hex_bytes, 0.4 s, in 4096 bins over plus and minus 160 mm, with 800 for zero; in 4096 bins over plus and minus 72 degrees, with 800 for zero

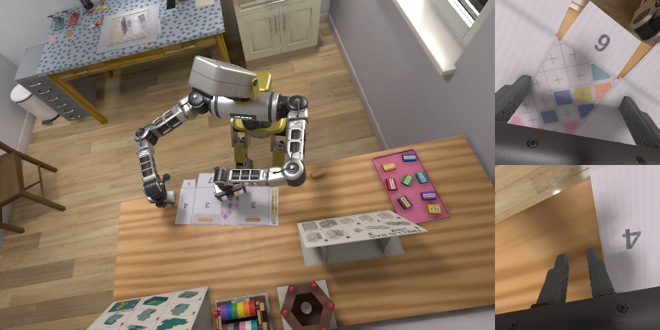R -559 1138 383, -10 99 0, 99 10 -4, 24. L -259 1165 421, 0 100 0, 95 0 30, 110. Base. Camera 1178, -14 89 44, 99 16 0

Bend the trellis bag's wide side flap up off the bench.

80D8388EB800800800C82800800800800800800000800800800
